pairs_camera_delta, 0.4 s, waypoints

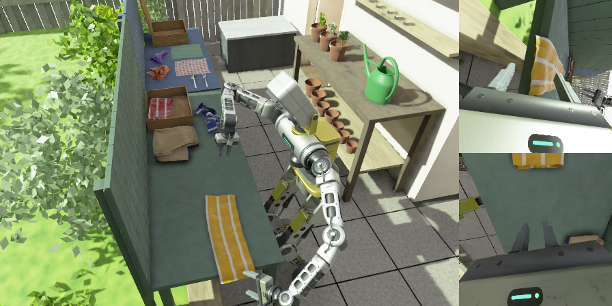R -26 6 1690, -14 78 61, -93 10 -34, 26. L 76 534 1349, -68 -4 73, -13 -98 -17, 80. Base. Camera 2112, -3 -75 -66

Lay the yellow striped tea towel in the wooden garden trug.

R: position x=+0 y=+9 z=+8 rotation rx=+0.1 ry=-0.3 rz=+0.3 | L: position x=+0 y=+7 z=+7 rotation rx=-0.6 ry=+0.6 rz=+0.2 | base forward=+0 left=+0 turn_left=+0.0
